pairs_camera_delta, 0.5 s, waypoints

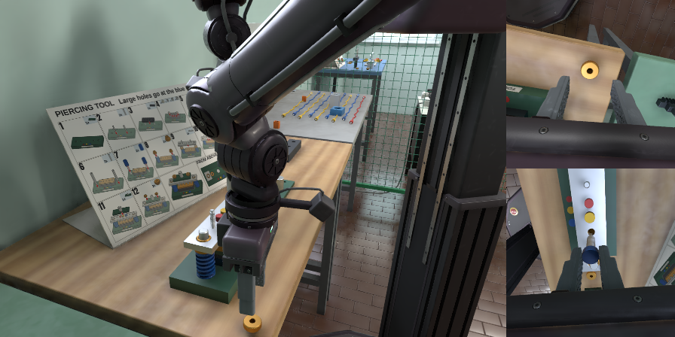R -42 -14 636, 0 92 39, -93 -14 33, 19. L 0 173 503, 0 92 39, -25 37 -89, 48. Base. Camera 427, 0 -92 -39

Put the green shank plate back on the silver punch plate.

R: position x=+0 y=-2 z=+4 rotation rx=-0.1 ry=+0.4 rz=+0.1 grip=-18 | L: position x=-2 y=-1 z=+2 rotation rx=+0.0 ry=+0.0 rz=+0.0 | base forward=+0 left=+0 turn_left=+0.0
